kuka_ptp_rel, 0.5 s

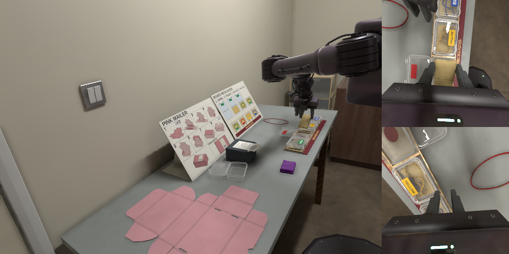R joints 75 50 -92 80 -74 -7 33, 516 -313 79, 0 0 -100, 100 -8 0, 24. L joints 80 -4 -100 80 -57 -11 96, 415 -202 121, 9 -36 -93, -97 -25 0, 46. Torso joints 797. Base. Camera -195 1015 605, 76 -54 -36, -61 -78 -11

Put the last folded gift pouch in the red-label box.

R: PTP_REL {A1 0.11, A2 -14.54, A3 -1.92, A4 -26.86, A5 2.23, A6 4.84, A7 -10.40}
L: PTP_REL {A1 -6.05, A2 -2.24, A3 -4.38, A4 -7.31, A5 6.18, A6 -1.27, A7 -5.78}
L: GRIP(42.7)
